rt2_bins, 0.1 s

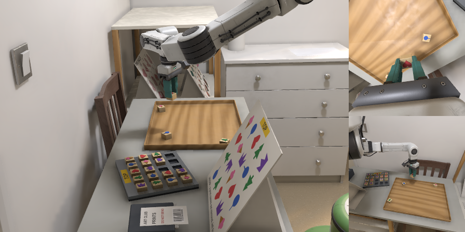R 749 -181 164, -2 -7 -100, 49 87 -7, 29. Base. Camera 611 1366 660, 8 -93 -36, -100 -7 -3

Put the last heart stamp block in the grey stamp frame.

0 126 149 129 126 128 118 255 128 128 128
